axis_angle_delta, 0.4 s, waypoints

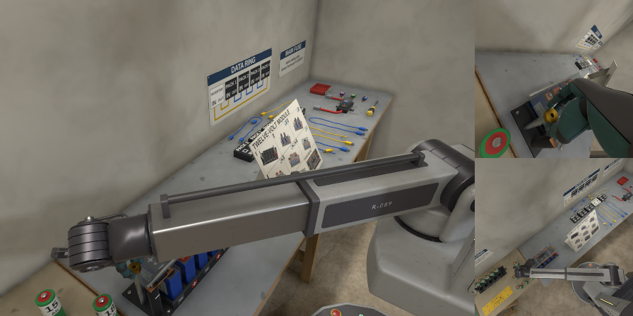R 590 470 153, 0 0 -100, 42 -91 0, 26, tips 9 25 122, 24 65 123, 6 67 123, -8 29 64, -17 31 56. Base. Camera 128 723 762, 46 -69 -55, -83 -55 0

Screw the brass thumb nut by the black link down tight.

position: -0.1 0.1 -0.2; rotation: -0.01 0.01 1.00 33.0; gripper: 3.6; thumb: 0.6 -0.3 -0.1; index: 0.0 0.7 0.0; middle: 0.0 0.6 0.0; ring: -0.1 0.1 1.0; little: 0.0 0.1 0.9
base: 0.0 0.0 0.0
